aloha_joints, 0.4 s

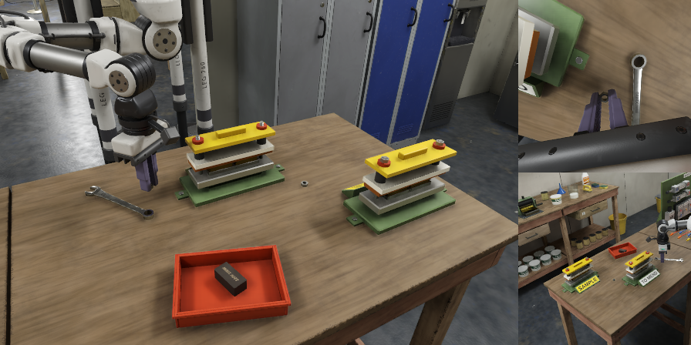R joints 87 97 -89 129 -84 86 3, 589 -142 894, 1 -1 -100, 63 -77 1, 13. Torso joints 613. Base. Camera 1266 -254 1343, -74 40 -55, 47 88 1
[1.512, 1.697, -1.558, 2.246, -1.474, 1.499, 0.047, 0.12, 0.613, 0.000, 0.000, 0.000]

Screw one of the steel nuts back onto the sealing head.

[1.465, 1.717, -1.373, 2.223, -1.349, 1.635, -0.678, 0.08, 0.613, 0.000, 0.000, 0.000]
